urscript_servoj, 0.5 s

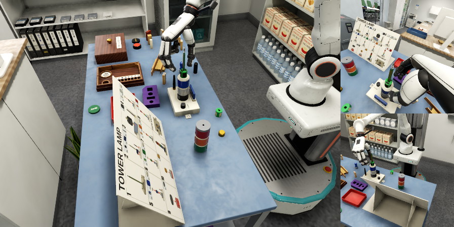R joints 29 14 94 24 68 -68, 635 -132 186, -6 34 -94, 99 14 -1, 55, tips 21 28 177, 34 104 178, 9 105 178, -14 57 94, -30 55 84. Torso joints 355. Base. Camera 862 633 710, -16 -68 -71, -97 24 -2
servoj([0.5101, 0.2492, 1.6434, 0.4232, 1.1883, -1.1872])
rq_move(153)
set_thumb([0.021, 0.028, 0.177])
set_index([0.034, 0.104, 0.178])
set_middle([0.009, 0.105, 0.178])
set_ring([-0.014, 0.057, 0.094])
set_little([-0.030, 0.055, 0.084])
set_torso([0.355])
set_base([0.000, 0.000, 0.0000])

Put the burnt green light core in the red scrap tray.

servoj([0.4663, 0.2137, 1.7245, 0.4635, 1.1122, -1.1659])
rq_move(173)
set_thumb([0.021, 0.035, 0.177])
set_index([0.034, 0.099, 0.178])
set_middle([0.009, 0.098, 0.178])
set_ring([-0.014, 0.057, 0.095])
set_little([-0.030, 0.055, 0.085])
set_base([0.000, 0.000, 0.0001])
